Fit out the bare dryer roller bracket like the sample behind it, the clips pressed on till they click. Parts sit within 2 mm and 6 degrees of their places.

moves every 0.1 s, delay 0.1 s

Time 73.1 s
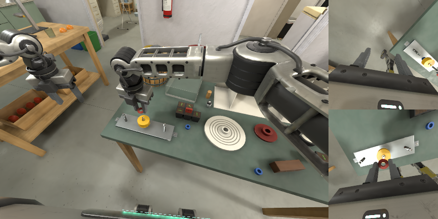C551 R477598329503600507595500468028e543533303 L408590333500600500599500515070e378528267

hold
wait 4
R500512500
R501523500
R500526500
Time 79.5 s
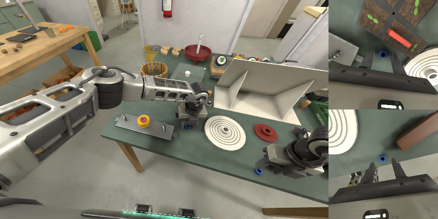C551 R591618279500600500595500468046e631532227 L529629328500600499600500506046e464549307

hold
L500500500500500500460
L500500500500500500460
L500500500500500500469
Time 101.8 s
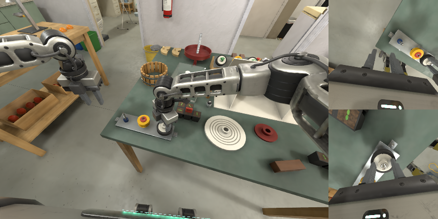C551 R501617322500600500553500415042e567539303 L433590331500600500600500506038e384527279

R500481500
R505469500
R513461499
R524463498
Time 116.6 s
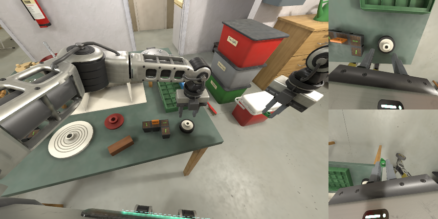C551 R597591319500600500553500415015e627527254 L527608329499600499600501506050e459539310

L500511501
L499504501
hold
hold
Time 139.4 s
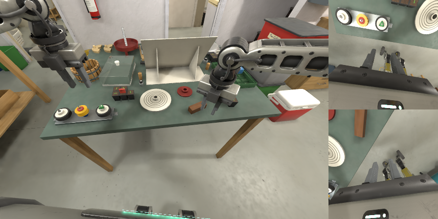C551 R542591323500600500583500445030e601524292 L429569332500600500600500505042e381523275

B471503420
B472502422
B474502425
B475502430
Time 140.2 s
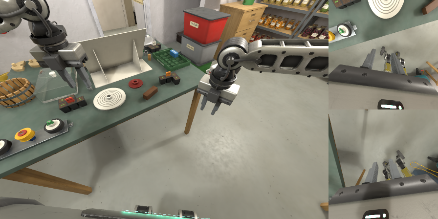C551 R542591323500600500583500445030e602524290 L429569332500600500600500505042e382523276

R499500501 B486500462
B489500470
B492500478
B495500486
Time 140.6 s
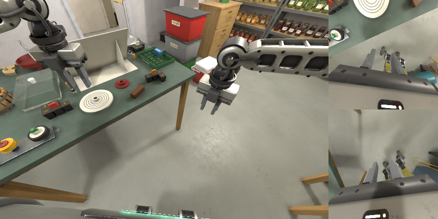C551 R542591323500600500583500445030e603524289 L429569332500600500600500505042e382523277

R499500500 L498500500 B498500493
L499500500 B503500494
B510500488
B518500478
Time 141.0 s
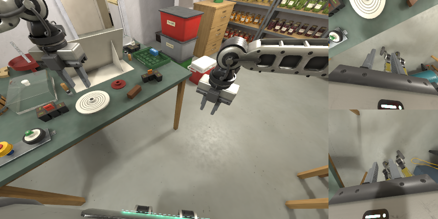C550 R542591324500600500583500445030e603525288 L429568332500600500600500505042e383523276

B525499469
B532499460
R501500500 L501501501 B538498452
B544498444
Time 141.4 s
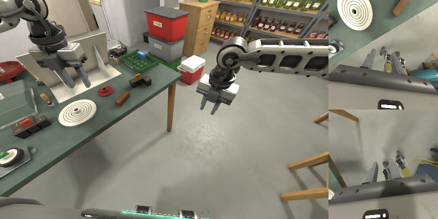C550 R542591324500600500583500445030e602525288 L429568332500600500600500505042e382523273

B548497438
L501500501 B553497432
B557496427
B560496423
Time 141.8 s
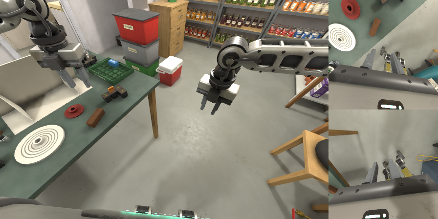C551 R542591323500600500583500445030e602524287 L429569332500600500600500505042e382523271

B562495421
R501500500 B563495419
L501499500 B564495418
B563495418
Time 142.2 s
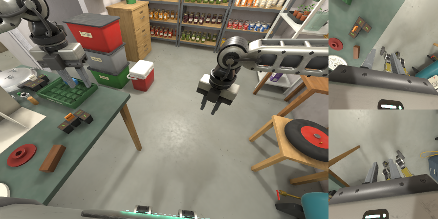C551 R542591323500600500583500445030e601524287 L429569332500600500600500505042e381523270

B562495420
B560496422
B558496426
B554496431
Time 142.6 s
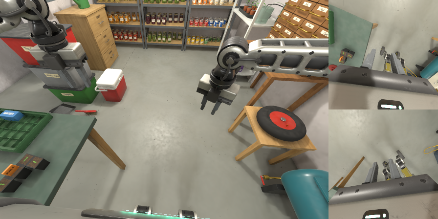C551 R542591323500600500583500445030e601524287 L429569332500600499600500505042e382523271

B550497436
B545498442
L499500499 B539498450
L499500499 B533499458
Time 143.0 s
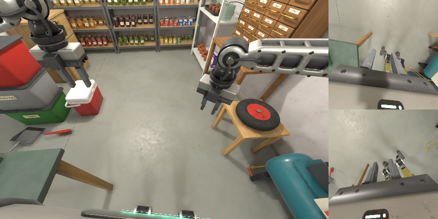C551 R542591323500600500583500445030e602524287 L429569332500600499600500505042e382523273

R500500499 B527499466
B520500474
R499500500 L499500499 B512500484
L499500498 B505500493
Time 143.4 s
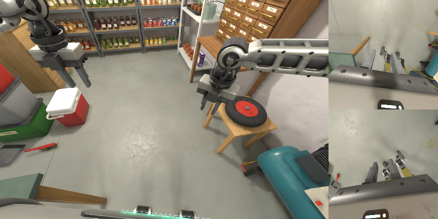C551 R542591323500600500583500445030e603524287 L429569332500600499600500505042e383523276

B503500501
R499499499 B505500506
B509500510
B514500514
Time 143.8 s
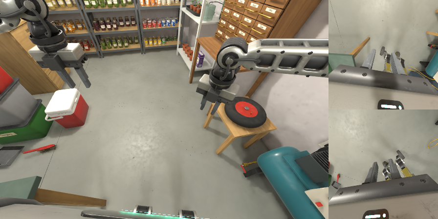C551 R542591323500600500583500445030e603525287 L429569332500600500600500505042e383524277

B519500518
B523501522
L499500500 B527501527
B531501531
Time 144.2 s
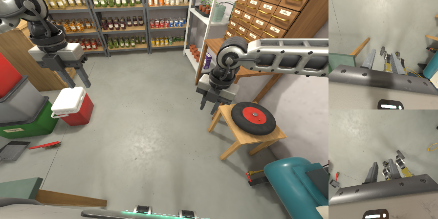C551 R541591323500600500583500445030e604524285 L429569332500600500600500505042e383523277

B535501535
R500501501 B538501538
B541501542
B545502545
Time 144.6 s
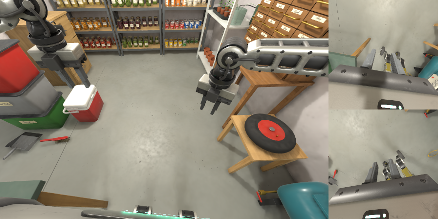C551 R541591324500600500583500445030e604524284 L428569331500600500600500505042e383524276

R499500500 B549503549
L499501501 B552503552
B555503556
B558503558
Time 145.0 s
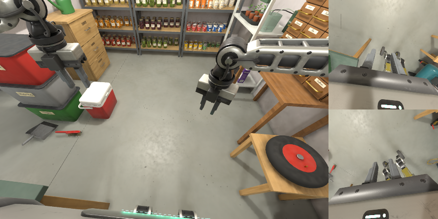C551 R541591324500600500583500445030e604525283 L428569331500600500600500505042e384524276

B560503561
B562503563
B565504566
B568504568
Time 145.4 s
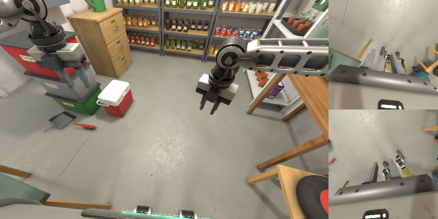C551 R541591324500600500583500445030e604525282 L428569331500600500600500505042e384524276

B569505570
L499500500 B571505572
B572505573
B574505574
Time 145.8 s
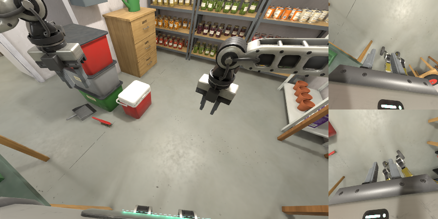C551 R541591324500600500583500445030e604525281 L428568331500600500600500505042e384524276

B574505575
B575505576
B576505577
B576505577
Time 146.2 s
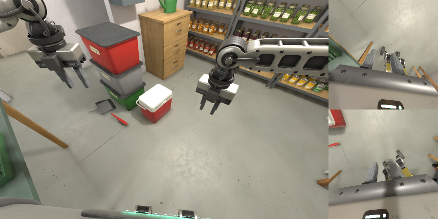C551 R541591324500600500583500445030e604525281 L428568331500600500600500505042e384524276

R499500501500499500500 B576506577
B576506576
B575505576
B574505576
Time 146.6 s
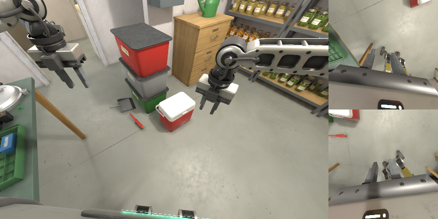C551 R541591324500600500584500446030e604525281 L428569331500600500600500505042e384524276

B574505575
B573505573
R500500500 B571505572
B570504570
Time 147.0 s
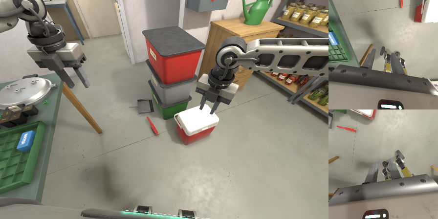C551 R541591324500600500584500446030e604524281 L428569331500600500600500505042e384524276

B568504568
B566504566
B563504565
B561504562
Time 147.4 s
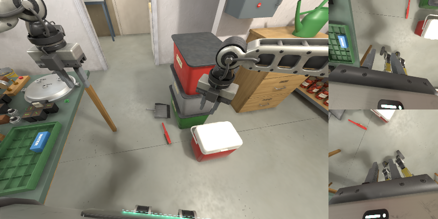C551 R541591324500600500584500446030e604524282 L428569331500600500600500505042e384524276

B558503559
B556503556
B553502553
L500500500 B550502550
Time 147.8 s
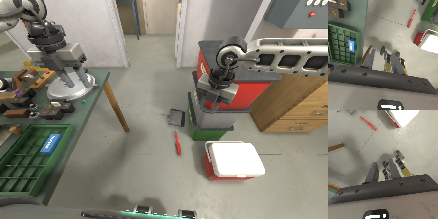C551 R541591324500600500584500446030e604525283 L428568331500600500600500505042e383524276

B546502547
B542502543
R500500499 B539501539
B536501536
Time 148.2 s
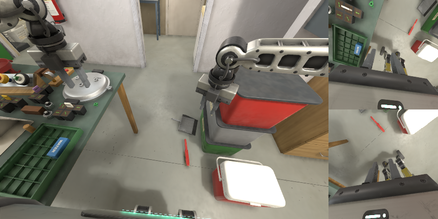C551 R541591324500600500584500446030e604524284 L428569331500600500600500505042e383523276

L501500500 B532501532
B527501528
B523501524
B519500520
